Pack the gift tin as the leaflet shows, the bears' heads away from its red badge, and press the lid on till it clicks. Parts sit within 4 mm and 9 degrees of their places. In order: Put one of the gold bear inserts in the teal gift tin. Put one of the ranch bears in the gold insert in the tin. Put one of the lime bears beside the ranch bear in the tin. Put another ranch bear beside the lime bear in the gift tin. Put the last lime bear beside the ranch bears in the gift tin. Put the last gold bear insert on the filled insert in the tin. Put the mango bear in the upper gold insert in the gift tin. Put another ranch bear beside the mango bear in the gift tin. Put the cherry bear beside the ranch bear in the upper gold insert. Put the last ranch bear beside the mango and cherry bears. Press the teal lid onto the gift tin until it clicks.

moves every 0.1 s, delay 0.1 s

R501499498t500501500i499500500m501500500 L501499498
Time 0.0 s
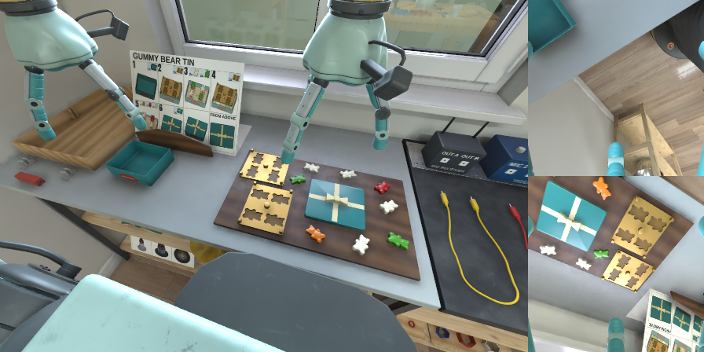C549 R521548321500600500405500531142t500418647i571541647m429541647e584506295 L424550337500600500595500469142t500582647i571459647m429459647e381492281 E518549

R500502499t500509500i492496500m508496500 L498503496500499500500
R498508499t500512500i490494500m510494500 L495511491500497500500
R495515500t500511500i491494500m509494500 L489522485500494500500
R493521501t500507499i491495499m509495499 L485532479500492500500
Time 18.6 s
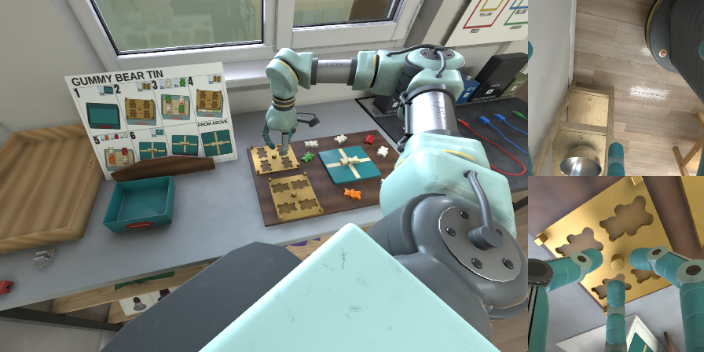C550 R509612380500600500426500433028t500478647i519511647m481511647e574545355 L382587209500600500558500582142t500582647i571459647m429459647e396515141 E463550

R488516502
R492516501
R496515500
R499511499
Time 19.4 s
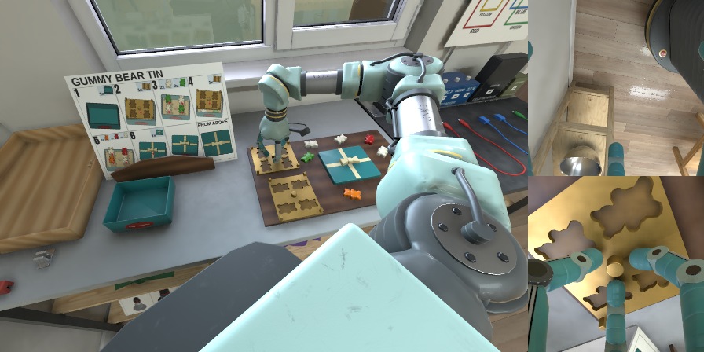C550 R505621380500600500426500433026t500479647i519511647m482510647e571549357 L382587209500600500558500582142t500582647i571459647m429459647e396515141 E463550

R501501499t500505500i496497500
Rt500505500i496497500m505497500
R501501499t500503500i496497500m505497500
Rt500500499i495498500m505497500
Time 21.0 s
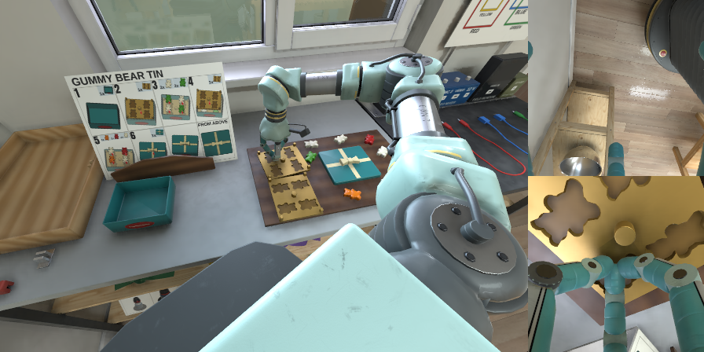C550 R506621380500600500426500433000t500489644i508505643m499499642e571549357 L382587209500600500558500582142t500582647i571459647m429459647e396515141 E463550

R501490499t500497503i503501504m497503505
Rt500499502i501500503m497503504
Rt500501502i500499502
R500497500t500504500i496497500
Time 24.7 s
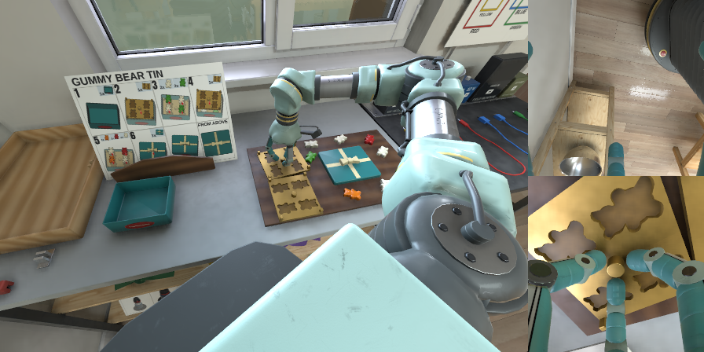C550 R513621376500600500434500425019t500483647i516509647m485509647e578549353 L382587209500600500558500582142t500582647i571459647m429459647e396515141 E463550

R501500499t500505500i496498500m504497500
Rt500501500i499500500m501500500
Rt500508496i490494494m510494494
Rt500516490i480488486m520489486
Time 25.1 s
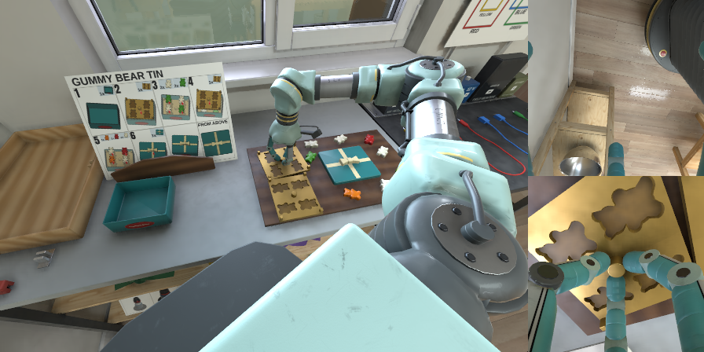C550 R513621376500600500433500425012t500486646i513508646m489507646e578549353 L382587209500600500558500582142t500582647i571459647m429459647e396515141 E463550

Rt500521487i474484480m525486481
hold
Rm523486482
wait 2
R501497500
R501494500
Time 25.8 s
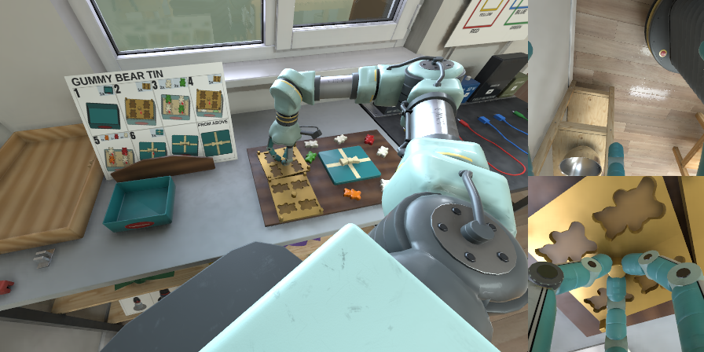C550 R513621376500600500434500425009t500487645i512508645m490506645e578549353 L382587209500600500558500582142t500582647i571459647m429459647e396515141 E463550

R501490500
R500487499
R500483499
R500479498
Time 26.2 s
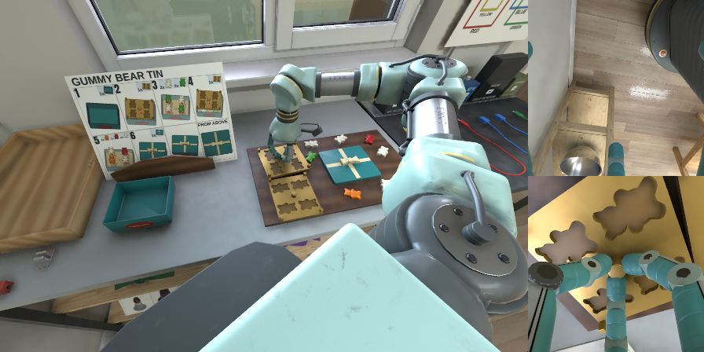C550 R513618376500600500434500425009t500487645i512508645m490506645e579548353 L382587209500600500558500582142t500582647i571459647m429459647e396515141 E463550

R499472497
R497465493500501500500
R490460481500502500500i476483481m523487483e496482501
R482460468
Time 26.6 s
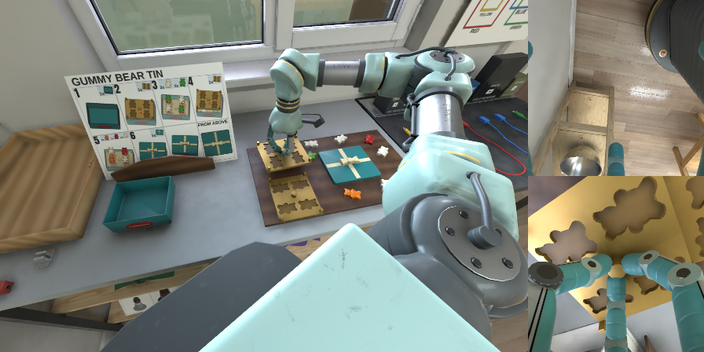C550 R511607374500600500433500426009t500487645i512508645m490506645e579544353 L382587209500600500558500582142t500582647i571459647m429459647e396515141 E463550

R472469456500502500500
R463479450500502500500
R454489452500503500500
R448494456499503500500
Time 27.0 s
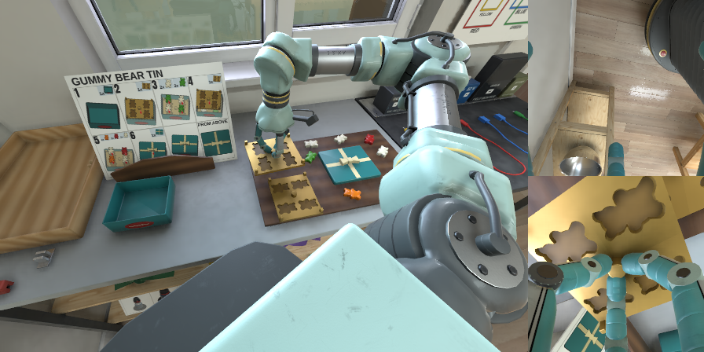C550 R500599359500600501431501428009t500487645i512507645m491506645e570539356 L382587209500600500558500582142t500582647i571459647m429459647e396515141 E463550

R443497462499503500500
R440498467
R438499471500502500500
R436500475500503500500e428498506
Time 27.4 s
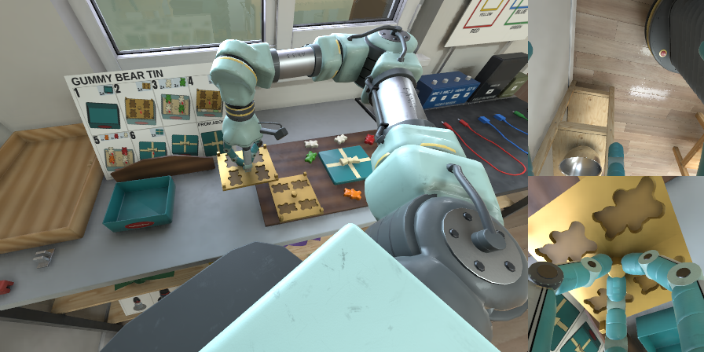C550 R480598347500600500429501430009t500487645i512507645m491506645e548539362 L382587209500600500558500582142t500582647i571459647m429459647e396515141 E463550

R435504479
R434507484500503501500
R434510489
R435512493500503501500
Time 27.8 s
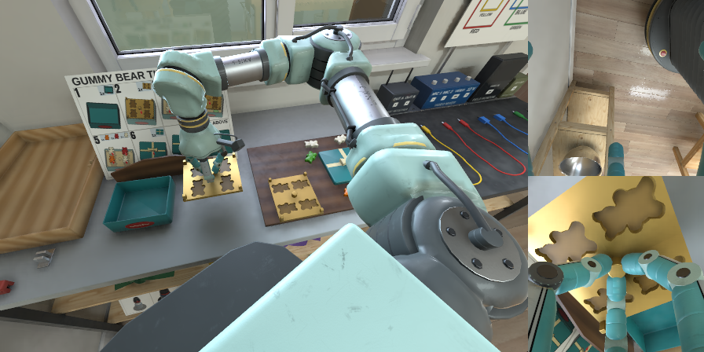C550 R457601341501600500426501432009t500487645i512507645m491506645e524540361 L382587209500600500558500582142t500582647i571459647m429459647e397515141 E463550

R436515497
R439516501500502501500
R448515503500502501500
R460512503501502501500
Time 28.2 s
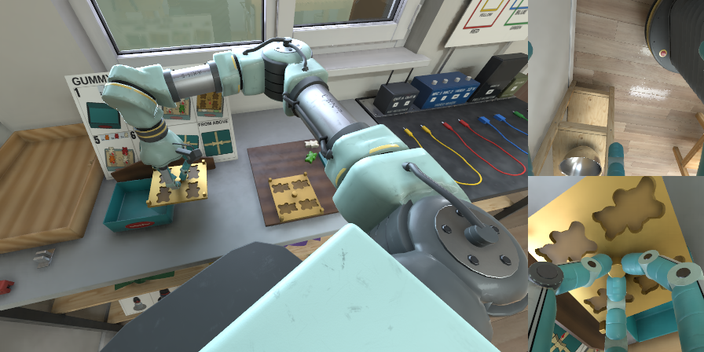C550 R436606341501600500425500434009t500487645i512507645m491506645e505543356 L382587209500600500558500582142t500582647i571459647m429459647e397515141 E463550

R477507502i476482480
hold
hold
hold
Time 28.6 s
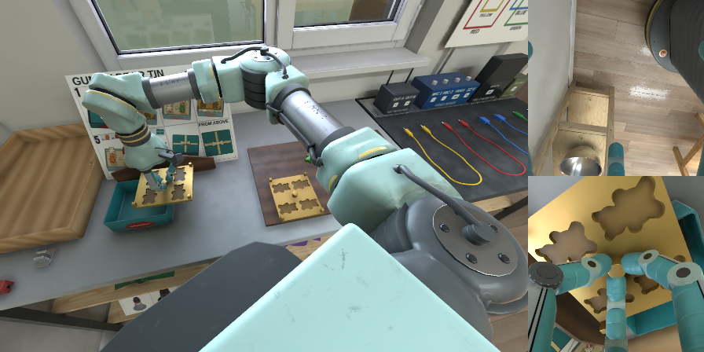C550 R430608341501600500424501435009t500487645i512507645m491506644e499545354 L382587209500600500558500582142t500582647i571459647m429459647e397515141 E463550

hold
Rm522487484
hold
hold
R502498500
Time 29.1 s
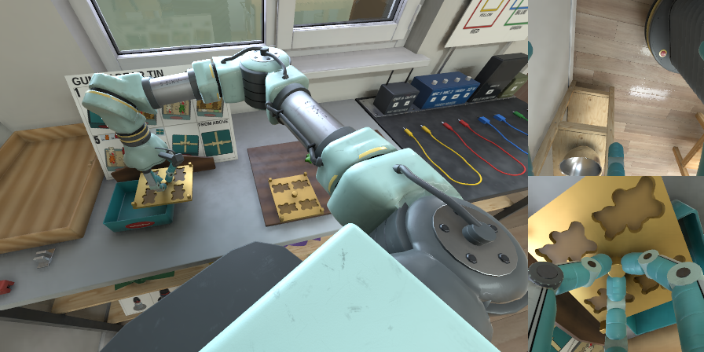C550 R430608341500600501424501435009t500487645i512507645m491506644e499545354 L382587209500600500558500582142t500582647i571459647m429459647e397515141 E463550

hold
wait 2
R494499497
R486499493
R475500488500500499500
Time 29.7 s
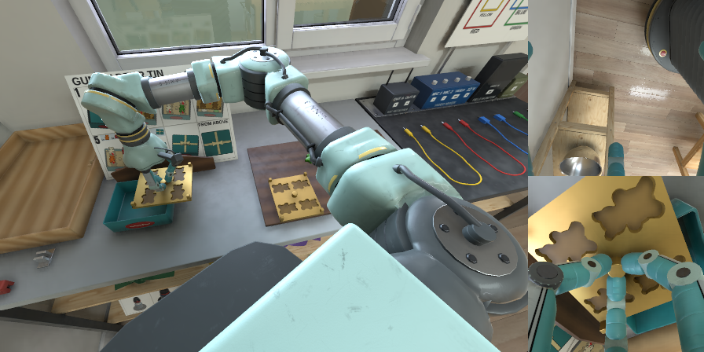C550 R428608341500600501424501435009t500487645i512507645m491506644e497545353 L382587209500600500558500582142t500582647i571459647m429459647e397515141 E463550

R469500486
R468500485500500499500
R472500487
R479499490
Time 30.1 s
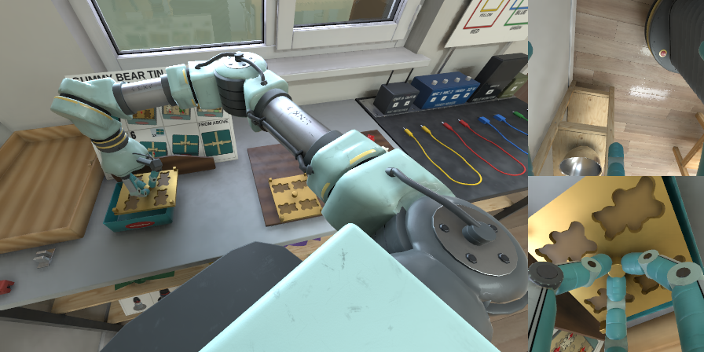C550 R419609337502600500424502435009t500487645i512507645m491506644e489545348 L382587209500600500558500582142t500582647i571459647m429459647e397515141 E463550

R485499492500501500500
R492502495
R496504497
R500504500500500500500
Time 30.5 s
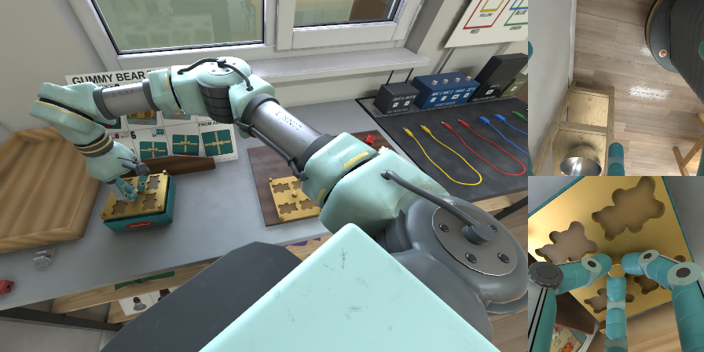C550 R413610334502600500423502436009t500487645i512507645m491506644e482546343 L383587209500600500558500582142t500582647i571459647m429459647e397515141 E463550

hold
hold
hold
Rt501520488i476481480m521487485
R501500499
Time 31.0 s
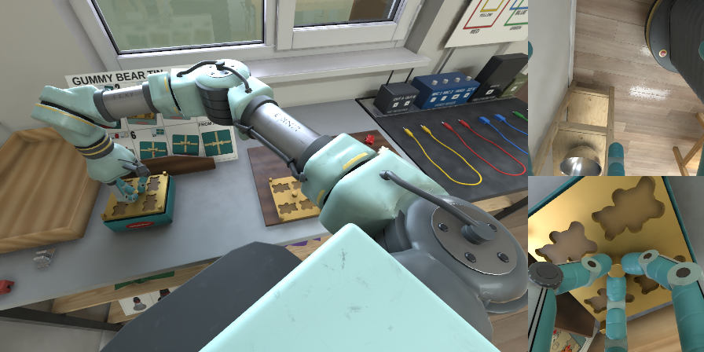C550 R413610334502600500424502436009t500487645i512507645m491506645e482546343 L382587209500600500558500582142t500582647i571459647m429459647e397515141 E463550

R501502499
R501504499
R502504500
R502504500
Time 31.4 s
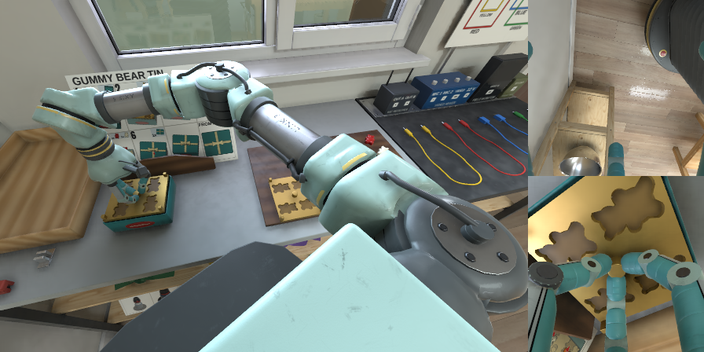C550 R413611334502600500424502436009t500487645i512507645m491506645e482547343 L382587209500600500558500582142t500582647i571459647m429459647e397515141 E463550

R502503500
R502502500
hold
hold
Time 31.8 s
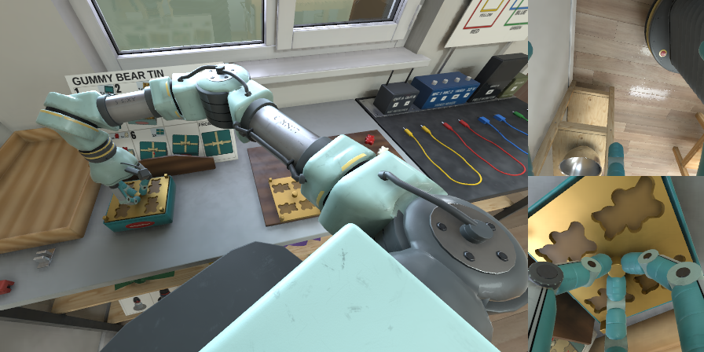C550 R413613334502600500424502436009t500487645i512507645m491506645e482548343 L382587209500600500558500582142t500582647i571459647m429459647e397515141 E463550

hold
R501504500
R501510499
R501516499
R501518499
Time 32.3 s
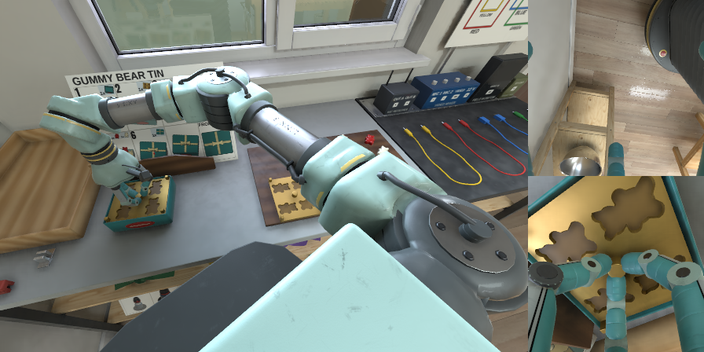C550 R413616334502600500424502436009t500487645i512507645m491506645e481550343 L382587209500600500558500582142t500582647i571459647m429459647e397515141 E463550

R502517500
R502513500
R502509500
R501506499t501515491i480486486m516491490
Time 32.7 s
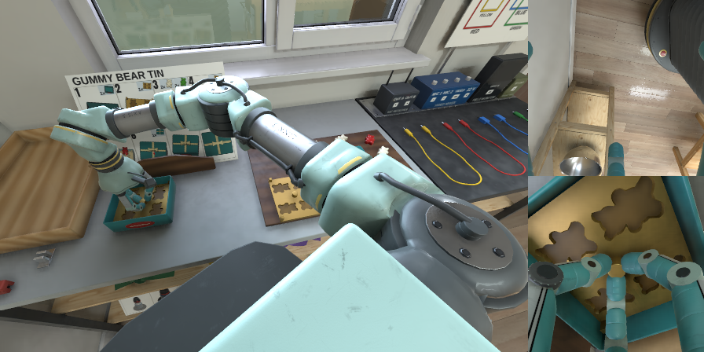C550 R413621334503600500424502436009t500487645i512507645m491506645e481553342 L382587209500600500558500582142t500582647i571459647m429459647e397515141 E463550

R501503499t500505497i493495496m506497497
Rt500499500i501500500m499500500
Rt500498500i502501500m498501500
Rt500498500i503502500m498502500
Rt500497500i503502500m497502500
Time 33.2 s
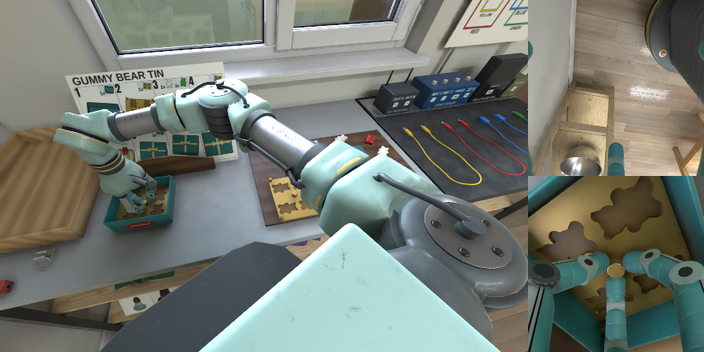C550 R413622334502600500424502436014t500484646i514508645m488507645e481554342 L382587209500600500558500582142t500582647i571459647m429459647e397515141 E463550

Rt500495501i505503501m494503501
Rt500494501i506503501m494503501
Rt500493501i506504501m494503501
Rm495503502
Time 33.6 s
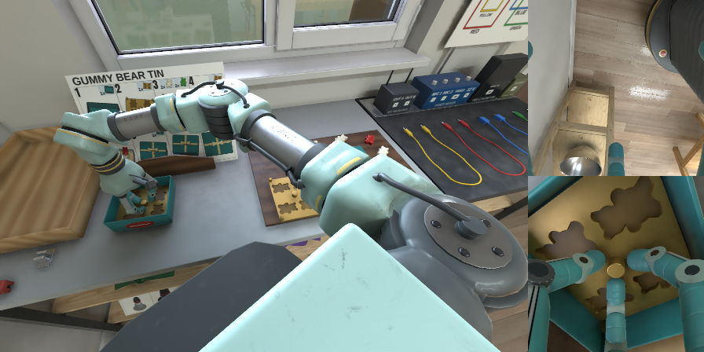C550 R413622334502600500424502436026t500478646i519511646m483509645e481554342 L382587209500600500558500582142t500582647i571459647m429459647e397515141 E463550

Rt500496501i503503502m496503502
Rt500499500i501501501m497502501
Rt500506498i494496498m505497498
Rt500514495i485491493m515491493
Rt500518491i478487487m522487487
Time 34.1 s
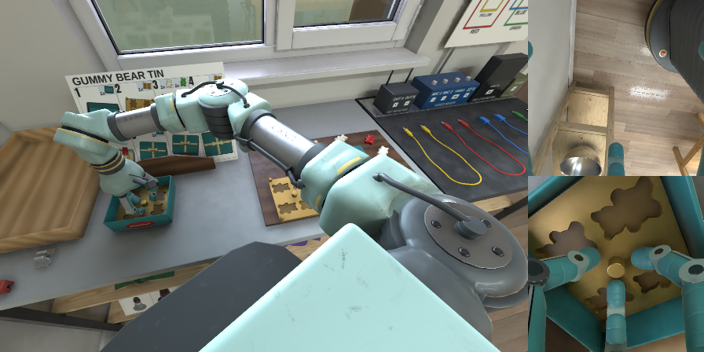C550 R413622334502600500424502436024t500479645i518510645m484509645e481554342 L382587209500600500558500582142t500582647i571459647m429459647e397515141 E463550

Rt500496502i504502503m494504503
Rt500492504i508505505m489507505
R502496500t500491504i509506505m487507505
R502494500t500495502m492504502
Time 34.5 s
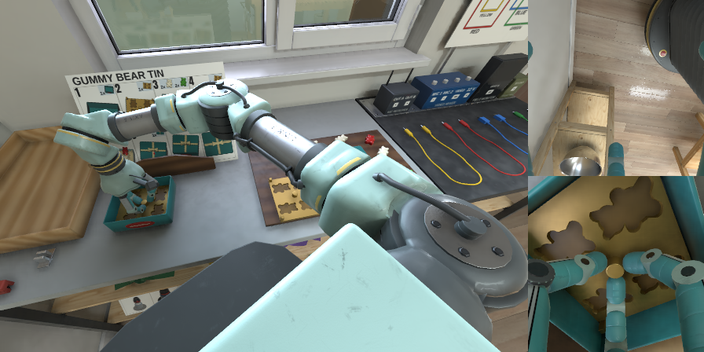C550 R413622334502600500424502436023t500479646i516509646m484510646e481554342 L382587209500600500558500582142t500582647i571459647m429459647e397515141 E463550

R501490500t500499500i505503501m495503501
R501485500t500502499i502501500m499500500
R501478500i499499499m502499500
R502473499i498498499
